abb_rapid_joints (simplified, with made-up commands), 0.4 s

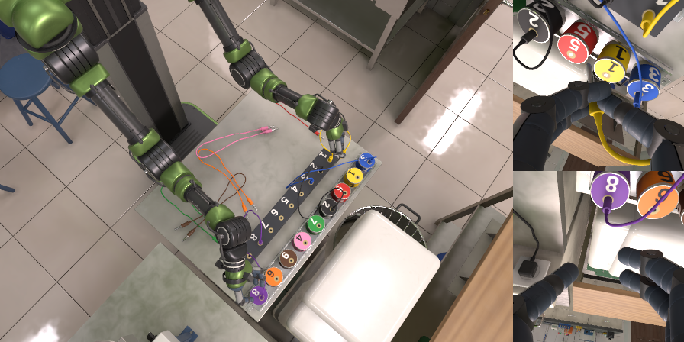R joints 4 43 67 -39 -67 -98, 837 -340 222, 53 -2 -85, -24 96 -17, 36, tips 0 -27 146, 12 26 147, -12 26 146. L joints -6 39 77 -33 -104 -63, 763 205 196, 51 -9 -86, -32 90 -28, 0, tips 0 8 143, 12 2 142, -12 -13 147. Torso joints 623. Base. Camera 855 -362 1369, -21 26 -94, 76 65 1
T_ROB_R: MoveAbsJ [4.3,43.3,67.1,-39.4,-67.3,-98.5], v10, fine, tool0;
T_ROB_R: g_MoveTo 36.1;
T_ROB_R: Set_thumb [0.0,-27.2,145.9];
T_ROB_R: Set_index [11.5,25.8,146.7];
T_ROB_R: Set_middle [-11.5,26.4,146.4];
T_ROB_L: MoveAbsJ [-5.8,38.8,76.8,-33.1,-103.9,-62.7], v10, fine, tool0;
T_ROB_L: g_MoveTo 0.0;
T_ROB_L: Set_thumb [0.0,7.5,143.1];
T_ROB_L: Set_index [11.5,2.3,142.2];
T_ROB_L: Set_middle [-11.5,-13.1,146.6];
Set_torso [622.7];
Set_base [0.0,0.0,0.0];

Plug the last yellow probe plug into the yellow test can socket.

T_ROB_R: MoveAbsJ [4.3,43.2,67.2,-39.3,-67.4,-98.5], v10, fine, tool0;
T_ROB_R: Set_thumb [0.0,-27.3,146.0];
T_ROB_R: Set_index [11.5,25.7,146.8];
T_ROB_R: Set_middle [-11.5,26.2,146.5];
T_ROB_L: MoveAbsJ [-7.0,41.8,58.0,-53.0,-73.3,-69.3], v200, fine, tool0;
T_ROB_L: Set_thumb [0.0,-9.8,133.6];
T_ROB_L: Set_index [11.5,9.9,137.8];
T_ROB_L: Set_middle [-11.5,9.9,135.6];
